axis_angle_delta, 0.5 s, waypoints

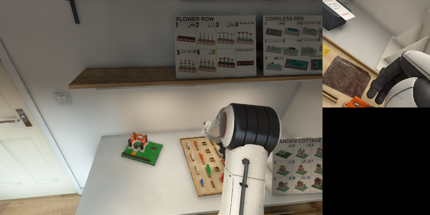R 579 -300 85, 0 -7 -100, 2 -100 7, 14, tips 21 49 177, 33 84 178, 9 84 178, -14 57 94, -30 55 85. Base. Camera 31 148 824, 84 -7 -54, -9 -100 0

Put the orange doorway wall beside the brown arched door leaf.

position: 0.0 0.0 -1.7; rotation: -0.23 -0.96 -0.18 0.1; gripper: 1.4; thumb: 0.0 0.0 -0.1; index: 0.0 0.0 0.0; middle: 0.0 0.0 0.0; ring: 0.0 0.0 0.0; little: 0.0 0.0 0.0
base: 0.0 0.0 0.0
